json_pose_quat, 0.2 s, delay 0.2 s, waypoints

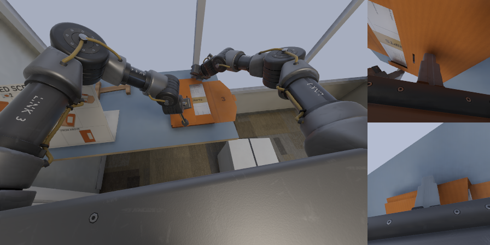R 780 -177 41, 59 32 -74, -7 -90 -44, 0. L 555 -73 48, 56 -24 -80, 8 97 -24, 0. Base. Camera 116 -10 623, 50 -8 -86, -16 -99 0
{"right": {"position": [0.780, -0.177, 0.041], "rotation": [0.204, -0.928, 0.102, -0.296], "gripper": 0.000}, "left": {"position": [0.555, -0.073, 0.048], "rotation": [0.294, 0.001, 0.947, -0.127], "gripper": 0.000}, "base": [0.000, 0.000, 0.000]}

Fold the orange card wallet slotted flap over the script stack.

{"right": {"position": [0.764, -0.177, 0.037], "rotation": [0.201, -0.928, 0.102, -0.296]}, "left": {"position": [0.556, -0.074, 0.043], "rotation": [0.291, 0.000, 0.948, -0.125]}}
